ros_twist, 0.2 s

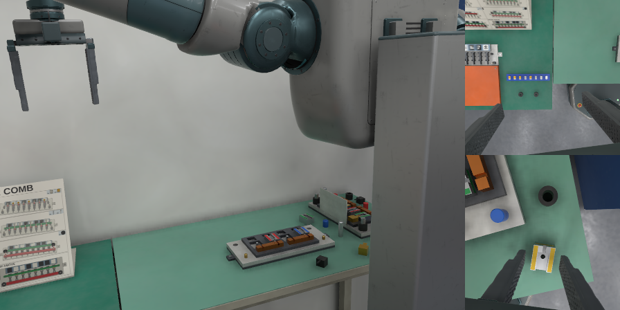R 252 -463 38, 0 1 -100, -51 -86 -1, 56. L 400 528 535, 0 0 -100, 0 -100 0, 128. Base. Camera -500 593 608, 86 -45 -25, -48 -88 -5

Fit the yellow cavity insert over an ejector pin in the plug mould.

right_twist: {linear: {x: 0.001, y: 0.000, z: -0.038}, angular: {x: 0.00, y: 0.00, z: 0.00}}
right_gripper: {position: 0.056}
left_twist: {linear: {x: 0.000, y: 0.000, z: 0.000}, angular: {x: 0.00, y: 0.00, z: 0.00}}
left_gripper: {position: 0.128}
cmd_vel: {linear: {x: 0.000, y: 0.000}, angular: {z: 0.00}}
